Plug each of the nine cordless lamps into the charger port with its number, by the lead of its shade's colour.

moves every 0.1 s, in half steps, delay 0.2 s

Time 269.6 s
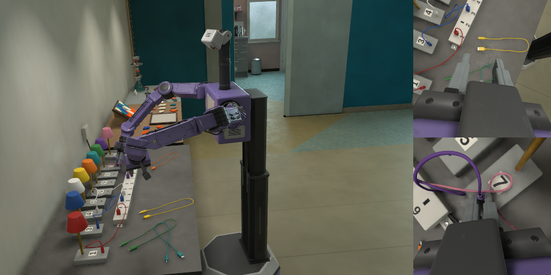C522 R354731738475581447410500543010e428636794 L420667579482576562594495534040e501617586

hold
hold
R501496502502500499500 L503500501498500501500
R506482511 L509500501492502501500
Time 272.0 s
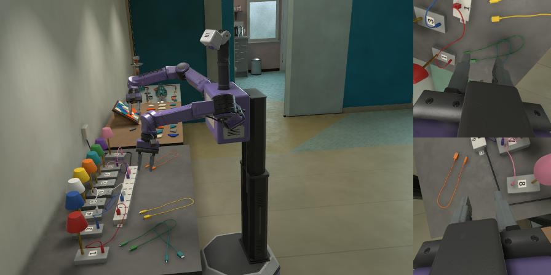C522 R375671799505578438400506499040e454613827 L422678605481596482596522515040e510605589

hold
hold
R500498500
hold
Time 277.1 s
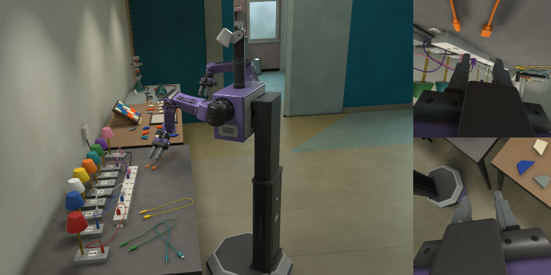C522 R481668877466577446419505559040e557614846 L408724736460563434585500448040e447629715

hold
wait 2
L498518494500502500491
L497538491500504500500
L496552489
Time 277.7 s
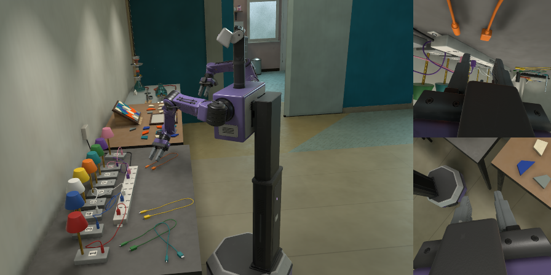C522 R481668877466577446419505559040e557614846 L408725735460563434585500448040e448631715

L497552492
L499542496
L499532498
L499520498
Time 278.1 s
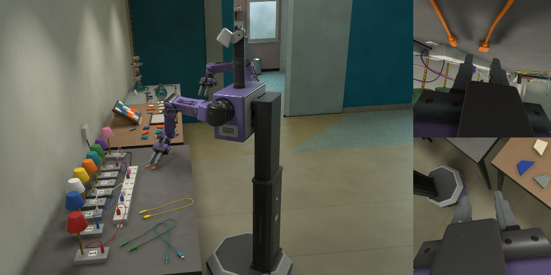C522 R481668877466577446419505559040e557614846 L407732734459563434585500447031e448636715

hold
L500504500
hold
L500500500500502500469
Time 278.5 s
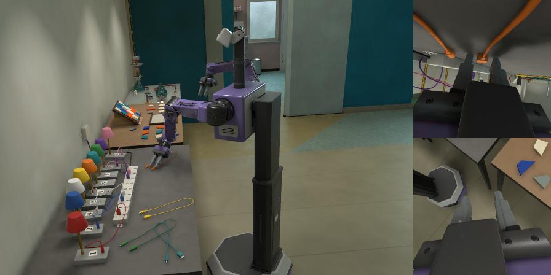C522 R481668877466577446419505559040e557614846 L407736734459563434584500447031e448640716

hold
hold
hold
L500496500
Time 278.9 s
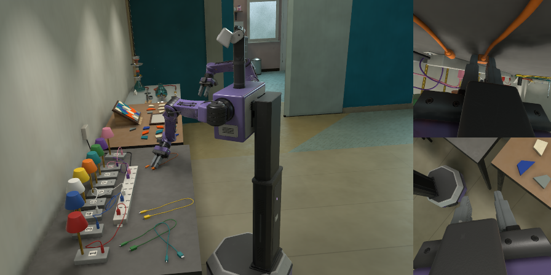C522 R481668877466577446419505559040e557614846 L407736734458563435584500446016e448640716

L500476500502500499500
L502450499e489454487
L502414499506500498500
L504386499507502495500
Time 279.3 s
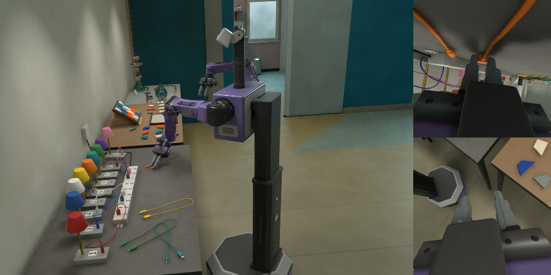C522 R481668877466577446419505559040e557614846 L407735734458563435584500446016e448639716

L504368501511502494500
L506362500513504494500e496376444
L508360499516504492500e498382433
L508360499516504490500e503388423
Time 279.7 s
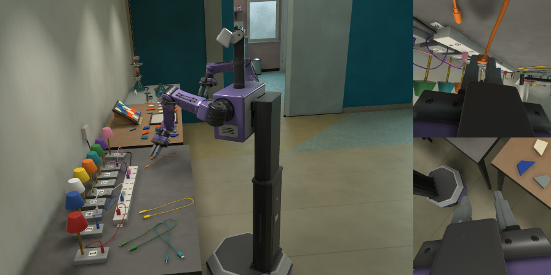C522 R481668877466577446419505559040e557614846 L408714734459568440583501444016e446618709

L510360499518506490500e509396421
L510360499519506489500e514406417
L510360499519506489500e518414411
L512360498521506488500e520426411
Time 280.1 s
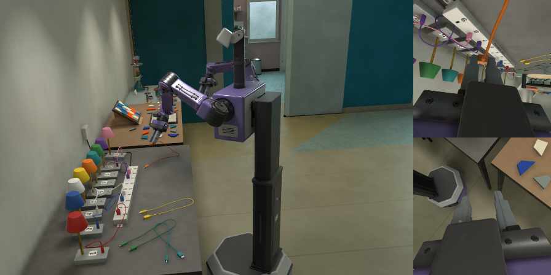C522 R481668877466577446419505559040e557614846 L409694734460575447581503442016e446604700

L512360498521508486500e522436410
L512360498523508486500e524444409
L513360495523510486500e524454411
L515362495524510485500e525462413
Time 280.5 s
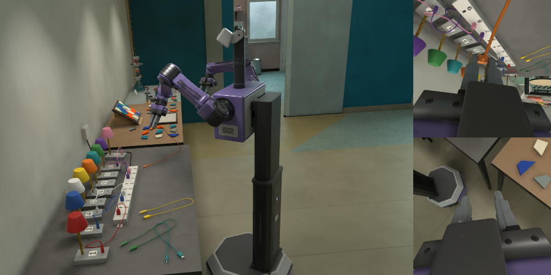C522 R481668877466577446419505559040e557614846 L411671734463583459579505439016e449591685

L516362492526510483500e523470414
L518364490530512481500e522478416
L520366485531514479500e520486417
L525372481534514476500e518494418
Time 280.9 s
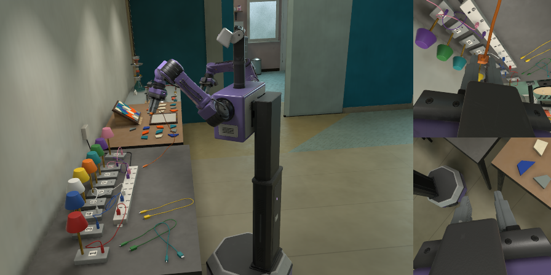C522 R481668877466577446419505559040e557614846 L414648733469591473576507435016e453584670

L529388475535514473500
L533410472534514471500
L534440469533510472500
L531466472527508474500
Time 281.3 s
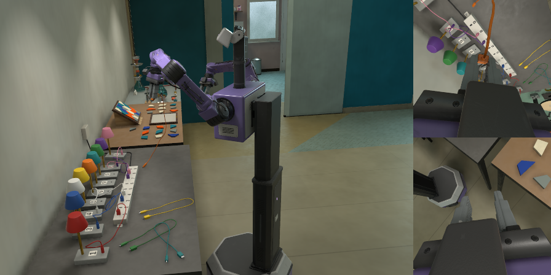C522 R481668877466577446419505559040e557614846 L419626730483598497571510430016e457582653

L523484481518504483500
L512494492509502490500
hold
hold
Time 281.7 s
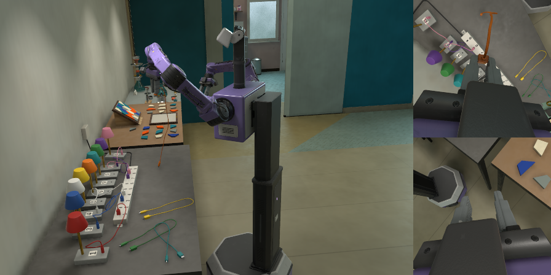C522 R481668877466577446419505559040e557614846 L422622726493599509570511429016e457585645

hold
hold
hold
hold
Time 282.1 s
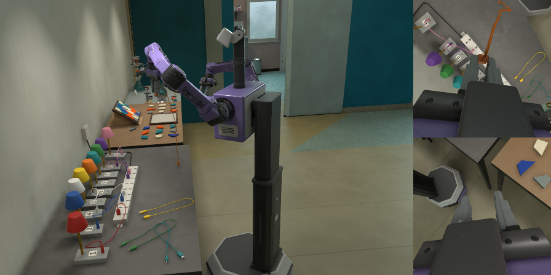C522 R481668877466577446419505559040e557614846 L423621726494599510570511429016e457585645

hold
hold
hold
hold
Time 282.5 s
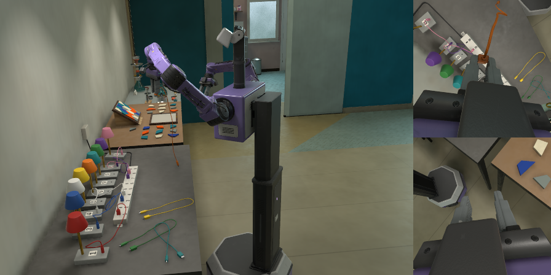C522 R481668877466577446419505559040e557614846 L423621726494599510570511429016e457585645

hold
hold
hold
hold
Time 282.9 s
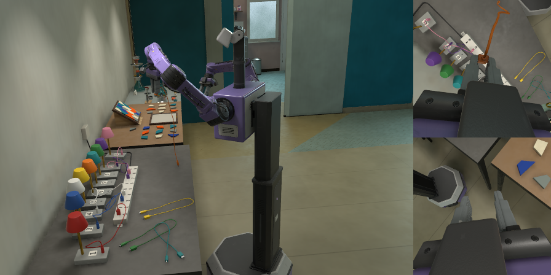C522 R481668877466577446419505559040e557614846 L423621726494599510570511429016e457585645

hold
hold
hold
R498488501503502503500 L507510489506498494500
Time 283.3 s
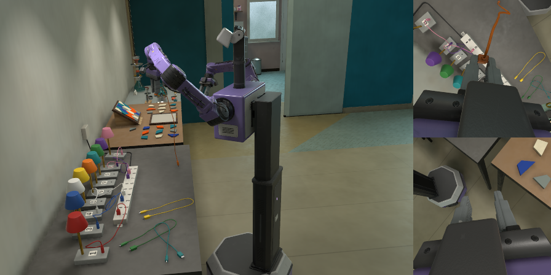C522 R481668877466577446419505559040e557614846 L423621726494599510570511429016e457585645

R497476503505506507500 L514522478512494485500
R495466504505508509500 L507552459518486479500
R494462502505510509500 L492578448519482476500
R492462503507510508500 L471600440516478480500
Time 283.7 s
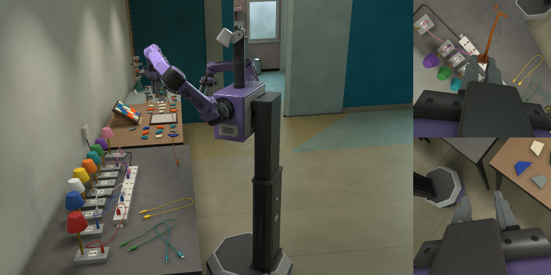C522 R480666877463577448420502560040e558614846 L424624724498599514572511431016e457587642

R493464505507510508500 L452608440513478483500e481584433
R495476504 L439608441510478486500
L434604443511480490500
R501496502501500502500 L431602441509480490500
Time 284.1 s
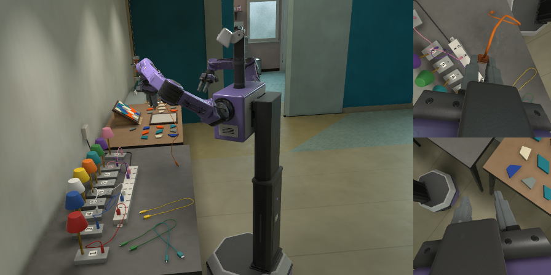C522 R479659878456577453424496565040e564612845 L418641714508597524581508442016e453601628

L429600442510480492500
L427600441510478492500
L427600441511478494500
L427600443511476494500
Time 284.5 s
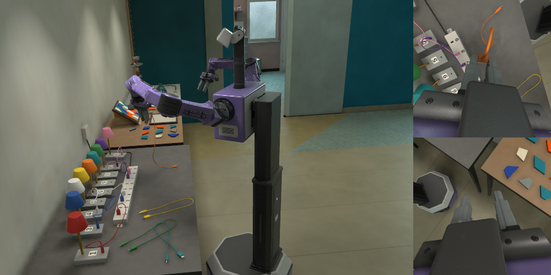C522 R479659878455577454424495565040e564612845 L408656705510595530587506451016e452610622

L429602442511476494500
L431602441513474495500
L433604441515472495500
L437606441520468495500
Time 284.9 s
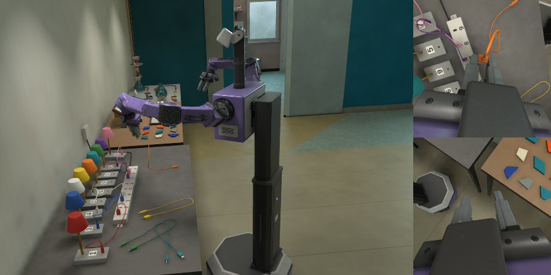C522 R479659878455577454424495565040e564612845 L396673696510592537593505463016e452619619

L442608442521466495500
L451608445523462494500
L461610448525462493500
L472614455527462493500
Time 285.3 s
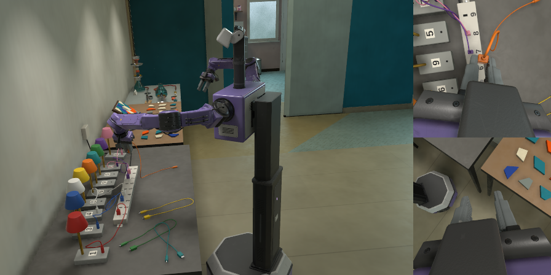C522 R479659878455577454424495565040e564612845 L385691686506587548598504481016e452626616

L481618462527466493500
L488618472521472495500
L493612481516480497500
L497590491
